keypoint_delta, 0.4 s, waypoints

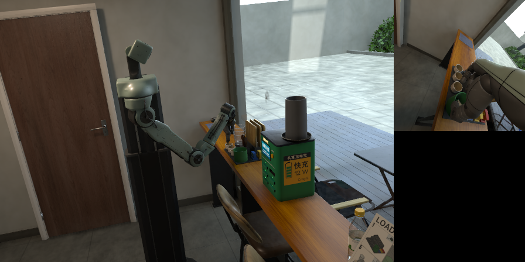R 124 715 1976, 1 100 0, 7 -1 100, 38, tips 19 17 139, 20 96 140, 8 53 89, -13 49 79. Base. Camera 881, -3 31 95, 99 11 0

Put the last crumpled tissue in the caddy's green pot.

R492494499499500502498501493t500500500i500499500m500500500r500500500 B500500500
